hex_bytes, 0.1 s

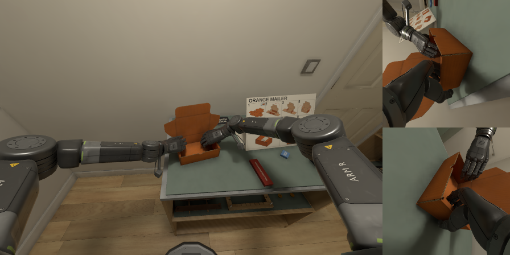R 109 569 511, -10 93 36, -97 -2 -23, 45, tips 14 16 125, 20 77 125, 4 74 125, -12 72 121, -28 74 109. L -84 535 473, -14 67 73, -98 0 -19, 37, tips 14 -24 124, 21 -78 125, 4 -74 126, -13 -75 121, -28 -76 109. Base. Head 0 38. Camera 1397, 0 65 76, 100 0 0

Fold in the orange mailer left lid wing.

800800800800800800AEF8017F18038008008008008008008008008008008008007A97FE77C80080080085F800800800800800800800800800800812800800800800800800800800800
